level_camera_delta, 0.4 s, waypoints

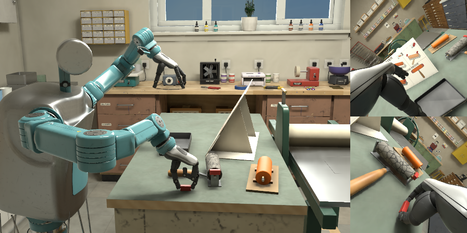R 28 492 1139, 0 100 0, 100 0 -3, 18, tips 15 23 124, 15 69 125, 7 45 62. L -29 235 1583, 0 100 0, -100 0 4, 96, tips 15 12 123, 21 -106 124, 4 -106 125. Base. Camera 511, 0 23 97, 100 1 0

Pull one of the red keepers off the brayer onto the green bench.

R500493500500500500505t500495500i500505500m500500501 B500500500
